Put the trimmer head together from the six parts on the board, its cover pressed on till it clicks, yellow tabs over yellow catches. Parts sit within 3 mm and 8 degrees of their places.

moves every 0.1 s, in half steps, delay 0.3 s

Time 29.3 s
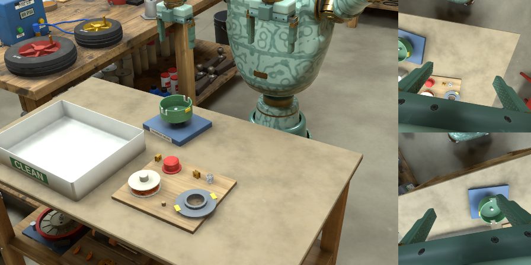C533 R477648611500600500579500439110e445598676 L542627547500600500579500439110e612590559

hold
B501500498
B504500491
R500500500 L500500500 B507501482
B511501474
B514501466
B517501460
B519501454
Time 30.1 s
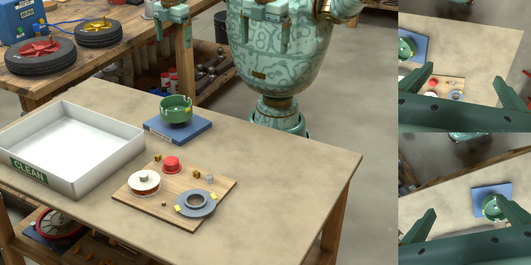C533 R473647613500600500577500436110e444598678 L536627547500600500577500436110e608590556

B521501449
B522501447
B523501446
B523501445
B522501446
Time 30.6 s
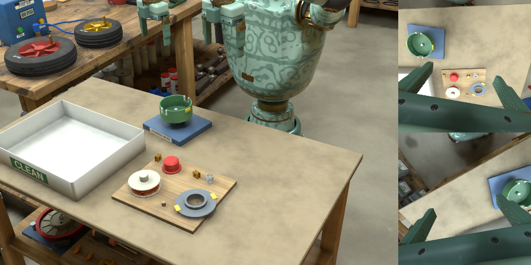C533 R457648623501600500565500424110e440598691 L508627547500600500565500424110e581590544

B521501450
B519501454
B517501459
B514501466
B511501474
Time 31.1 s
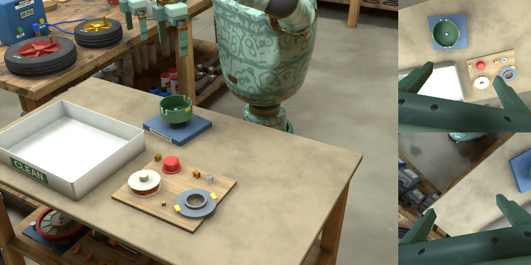C533 R440648638501600500548500412110e437598709 L475627553500600500548500412110e546590536

B508501482
B504501491
hold
hold
hold
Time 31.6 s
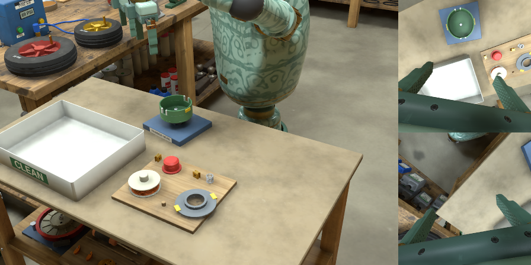C533 R433648647501600500539500408110e438598719 L458627559500600500539500408110e525590534

hold
L502512490500498500460
L504526476500494500460
L507544459500490500460
L508562447500486500460
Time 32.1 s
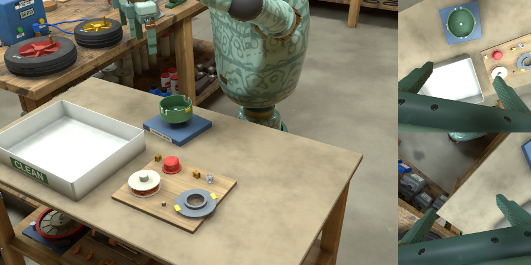C533 R433648647501600500539500408110e438598719 L458627559500600500539500408110e524590534

L508574443500480500462
L507578440500474500500
L508582443500468500500
L508582447500464502500
L507586452498464502500
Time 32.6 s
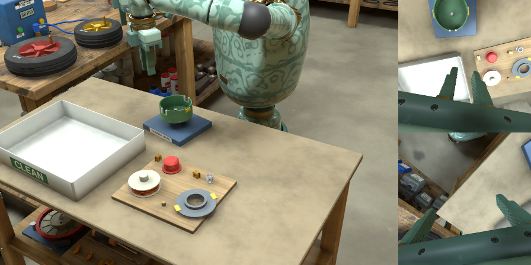C533 R433648647501600500539500408110e438598719 L460643545500600500552500414026e528600528

L506588456498466500500
L507592463500468500500
L505594470500474502500
L504592480500480502500
L502588488500486502500
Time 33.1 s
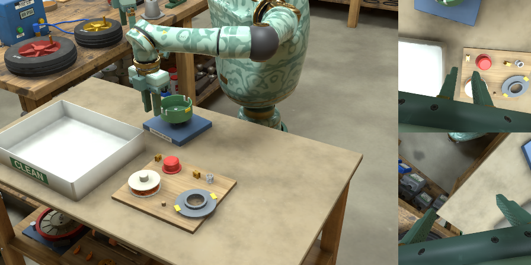C533 R433648647501600500539500408110e438598719 L461668531501600500577499436026e533612522

L501568494
L500548500500498500500
L500530502
L500518502
L500508500
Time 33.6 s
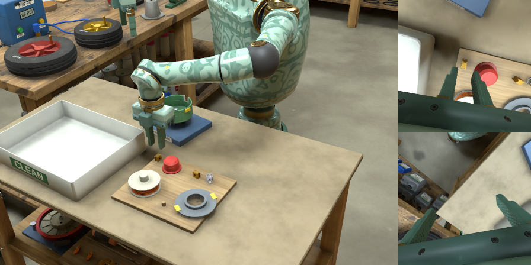C533 R433648647501600500539500408110e438598719 L462690527500600500585500447026e534623521

L502502500
hold
hold
hold
hold
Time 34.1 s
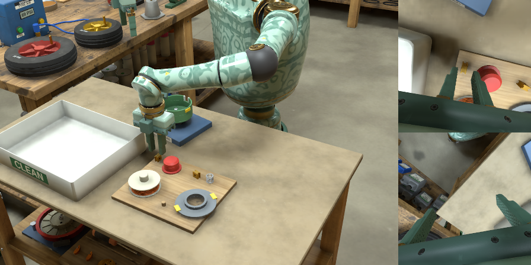C533 R433648647501600500539500408110e438598719 L462694527500600500585500448026e533625521

L500498502
L500496502
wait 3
L502514500498500502500
L502528500498502502500
L500530500
L500526500
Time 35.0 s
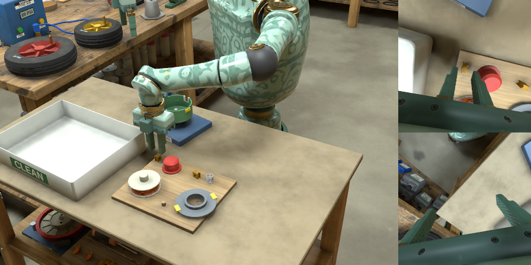C533 R433648647501600500539500408110e438598719 L462694527500600500585500448026e533625521

L500518500
L502510500500500500474
L502504500
hold
hold
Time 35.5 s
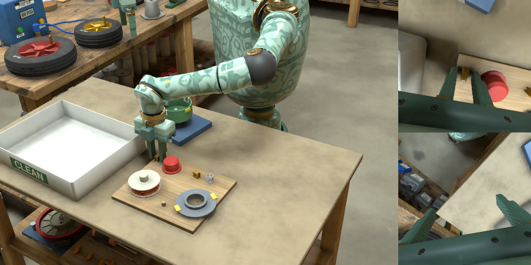C533 R433648647501600500539500408110e438598719 L462701527500600500585500447026e532628521

L500496500
L500482500
L501464504500502500500
L509444520500520500500
L513428539500540500500
L520430557500554498500
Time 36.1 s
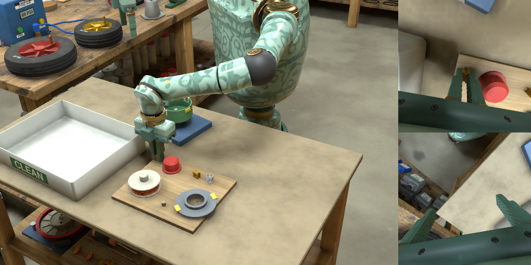C533 R433648647501600500539500408110e438598719 L462700527500600500585500447010e533628521

L526444570500564498500
L526458572500568498500
L525468565500568498500
L525474563500570498500
L523478561500570498500
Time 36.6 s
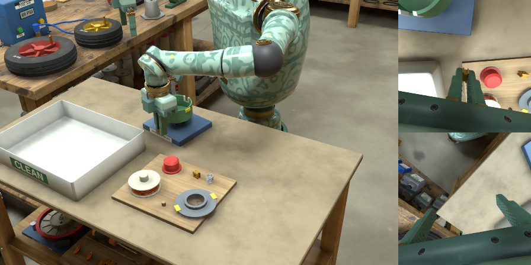C533 R433648647501600500539500408110e438598719 L466684539499600499557500418010e536622520

L523482563500570498500
L522484567500570498500
L525484574500570498500
L528484580500566498500
L531484585500558500500
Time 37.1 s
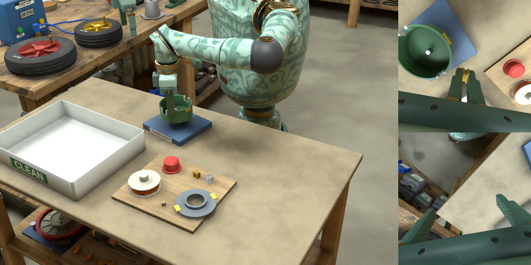C533 R433648647501600500539500408110e438598719 L473677556499600499495499400010e536620520

L532488583502548500500
L525502565502534498500
L515516541500522498500
L507520519
L503516507502502500500
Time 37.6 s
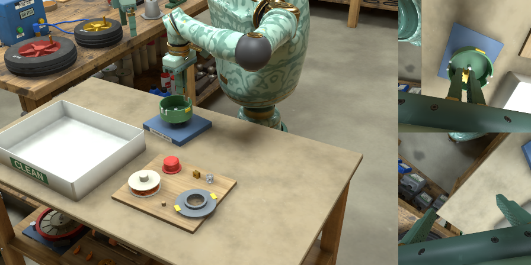C533 R433648647501600500539500408110e438598719 L480673578499600499440498420010e528618523

hold
hold
L500500500
hold
hold
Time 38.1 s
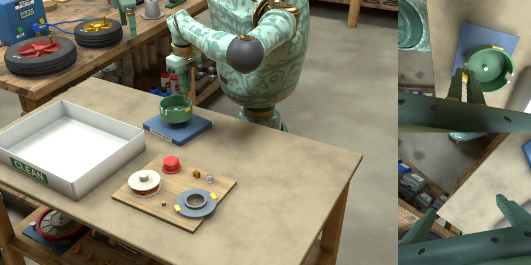C533 R433648647501600500539500408110e438598719 L483677584500600500432500427010e524621524

L502506500500502500500
L502512500
L502514498
L500514498500500502500
L500514500
L502514500
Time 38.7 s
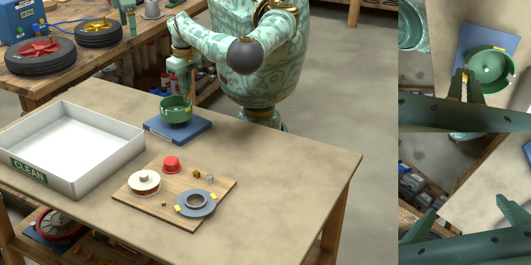C533 R433648647501600500539500408110e438598719 L483679584500600500432500427010e524622524

L502518500
L500524500
L500520500
L500510500
hold
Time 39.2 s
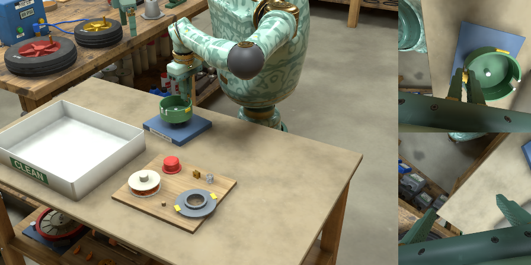C533 R433648647501600500539500408110e438598719 L483684584499600500431499427010e525625524

hold
L500502500500500500514
hold
hold
L502500500
L502496500
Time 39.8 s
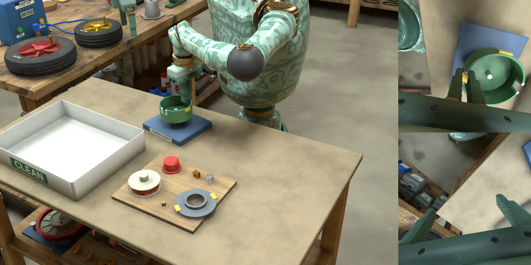C533 R433648647501600500539500408110e438598719 L483685584499600500432499427012e524626524

L502480500
L500464498
L501456482500500500503
L505458460
L509476430
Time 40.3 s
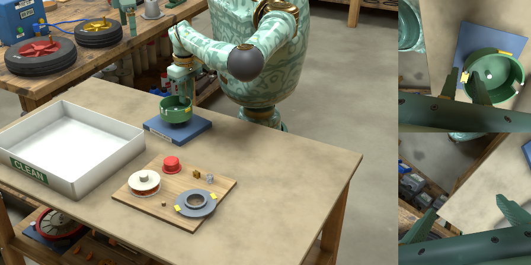C533 R433648647501600500539500408110e438598719 L483684584499600500432499427024e525626524

L511494406
L513506397500502498500
L511512394
L511516394498502500500
L513516393
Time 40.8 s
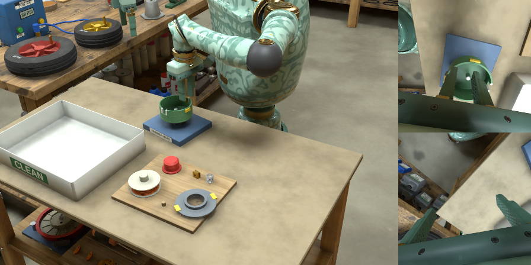C533 R433648647501600500539500408110e438598719 L484676569499600500431499427027e538622519

L513516393498502500500
L511514392498502500500
L511516392498502500500
L511518392
L510526398
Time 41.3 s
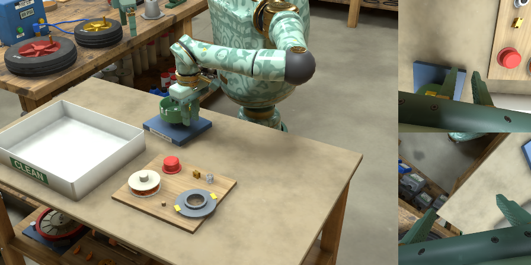C533 R433648647501600500539500408110e438598719 L487680539500600501430500429027e556627517

L510534408
L505540436498502500500
L502542464
L501532486
L501520496
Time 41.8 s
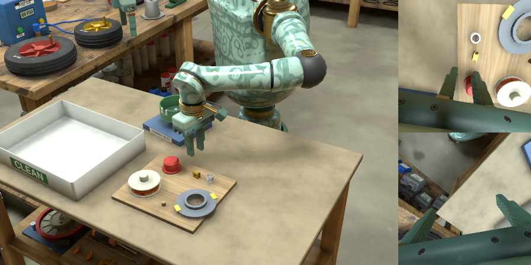C533 R433648647501600500539500408110e438598719 L490687511500600501429501429027e562629517

L500510500
hold
hold
hold
L497512504
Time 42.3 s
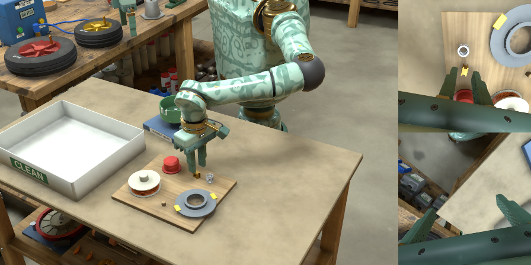C533 R433648647501600500539500408110e438598719 L490695506500600500429500430027e562631517

L495524505
L495526503
L500524500
L502516500
L500508502500498502500
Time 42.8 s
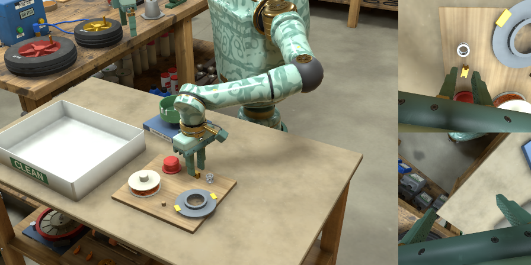C533 R433648647501600500539500408110e438598719 L489698507500600500429500430027e561632517

L500504502
hold
hold
L502498500500500500473
hold
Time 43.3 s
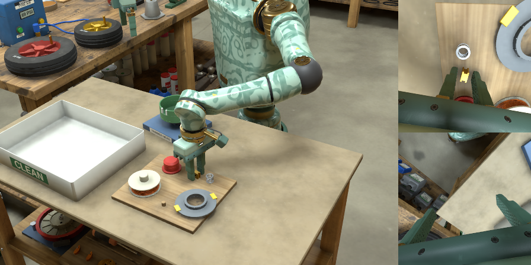C533 R433648647501600500539500408110e438598719 L489702507500600500429500429027e560633517

hold
hold
L500496500
L500482500
L499466506
L491452527
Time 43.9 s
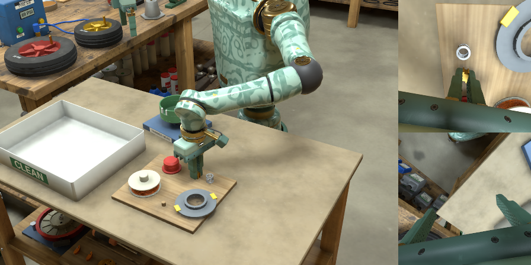C533 R433648647501600500539500408110e438598719 L489702507500600500429500429010e560633517

L479446551e488478498
L471452572e472484499
L467460583500498498500e464490499
L463466591
L463470591500498500500
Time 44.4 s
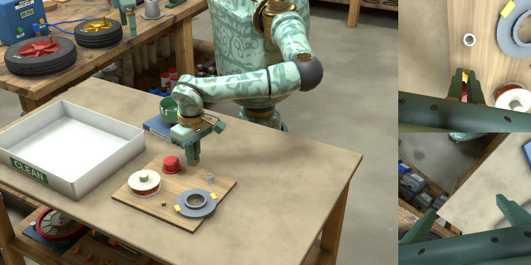C533 R433648647501600500539500408110e438598719 L487692512499600500429499429010e560630517

L463470591
L463470591502498500500
L463470591
L463472591502498500500
L466474585
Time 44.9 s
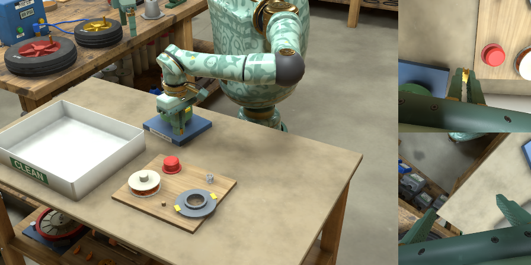C533 R433648647501600500539500408110e438598719 L477682537500600499431499428010e547627518

L469478580
L475494559
L485510538
L495518517
L499516504
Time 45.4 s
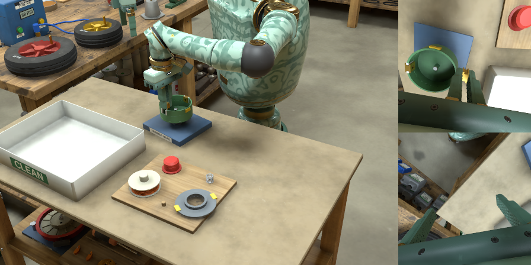C533 R433648647501600500539500408110e438598719 L467675561500600499432500427010e529622522

L502508500
hold
hold
L502502500
L502506500498498500500
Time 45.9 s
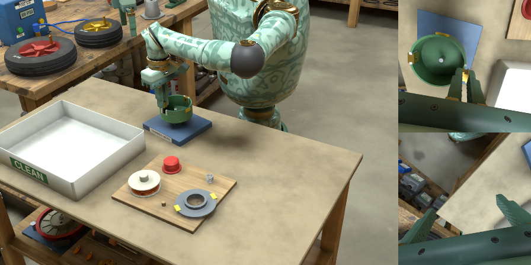C533 R433648647501600500539500408110e438598719 L465679566500600500432500427010e525624524

L502508500
L502508500500500500500
L502508500
L500508500
L500516500
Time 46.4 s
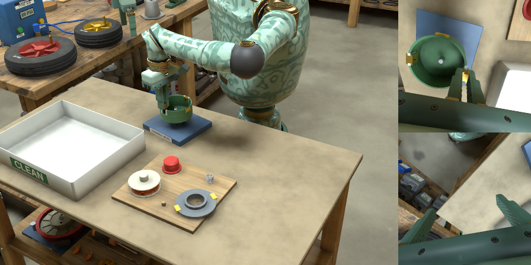C533 R433648647501600500539500408110e438598719 L465680566500600499432499426010e525624524

L500524500
L500518500
L502510500
hold
hold
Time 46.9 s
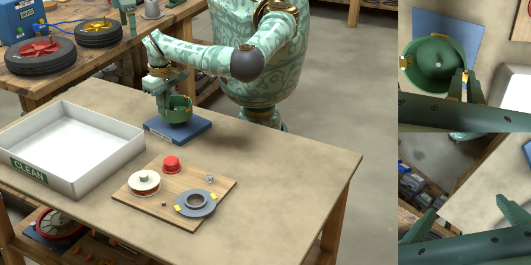C533 R433648647501600500539500408110e438598719 L465685566500600500432500427010e525627524

L500502500500500500514
hold
hold
hold
L502494500
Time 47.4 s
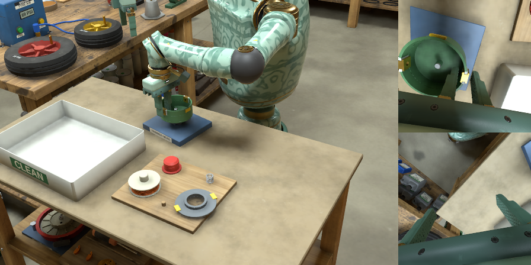C533 R433648647501600500539500408110e438598719 L465686566500600500432500427024e525628524

L502480500
L502466498500500500512
L508460487
L515460472
L528476448
L540494426
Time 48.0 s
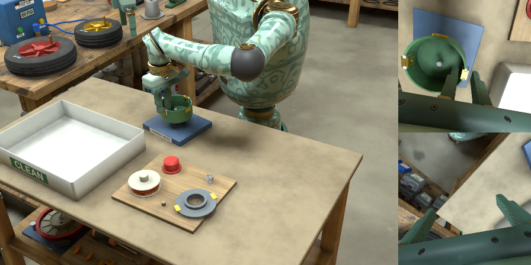C533 R433648647501600500539500408110e438598719 L466682565500600499432499427030e525625524

L546510415
L546518413500498500500
L546520413
L546520413
L549518411
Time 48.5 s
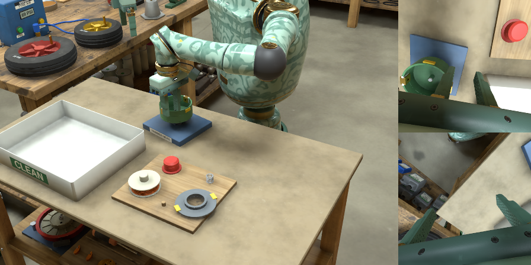C533 R433648647501600500539500408110e438598719 L474678549500600500432500427036e540624519

L549518411
L549520411
L546520413498498500500
L544522416
L540524424
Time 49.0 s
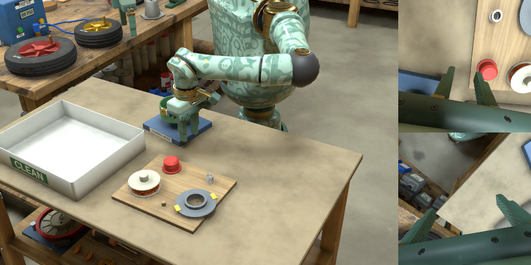C533 R433648647501600500539500408110e438598719 L487683525499600500433500426036e559628517

L530526445
L518528469
L509524485
L503516496
L500508502
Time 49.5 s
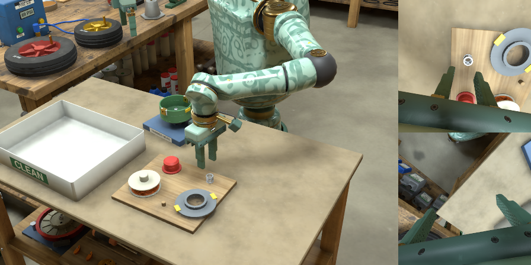C533 R433648647501600500539500408110e438598719 L498690503500600500433500426036e569629518

L500502502
hold
hold
L500512500502498498500
L500526500
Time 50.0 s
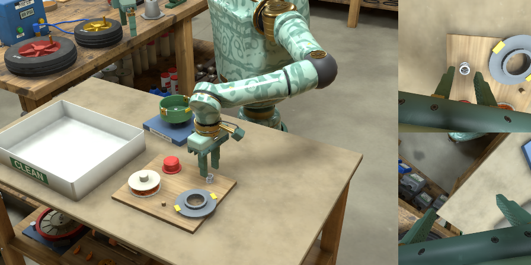C533 R433648647501600500539500408110e438598719 L498694502500600499433499426036e569630518

L498530502
L500524500
L502516500
L502510500
hold
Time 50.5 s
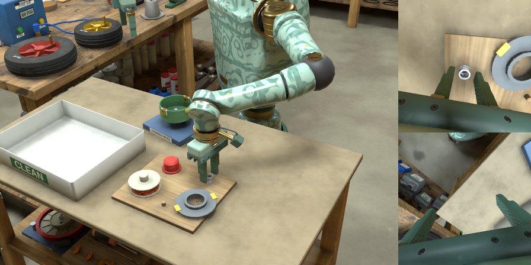C533 R433648647501600500539500408110e438598719 L498700502501600501434501425036e568631518

hold
L500498502500500500464
hold
hold
hold
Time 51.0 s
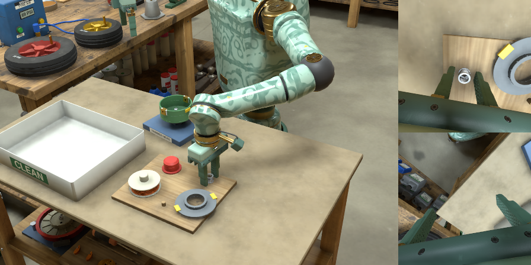C533 R433648647501600500539500408110e438598719 L498702501500600501434501425036e568632518

L500496500
L500482500
L499466504
L494454519
L489450539
L480458564e490486498
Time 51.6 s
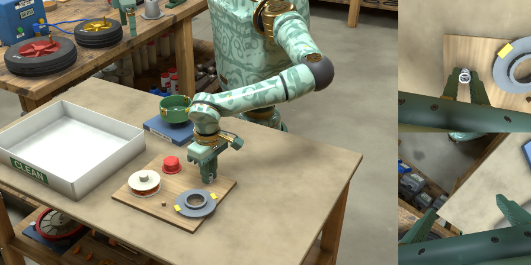C533 R433648647501600500539500408110e438598719 L498700501500600501434501425020e568631518

L471466584
L467470594
L468472596
L468474596
L469474594
